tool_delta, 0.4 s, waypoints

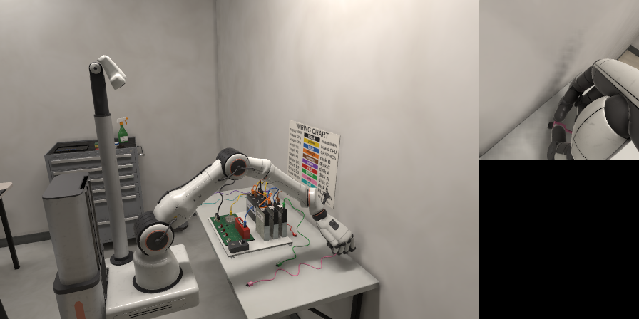R 441 778 1144, 17 96 23, 67 6 -74, 0, tips 21 49 157, 27 77 158, 9 64 89, -14 62 79, -31 60 72. Base. Camera 814, 0 29 96, 100 1 0

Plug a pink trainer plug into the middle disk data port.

R495505525500498501500t508520490i502486492m500500499r500499500l500501499 B500500500
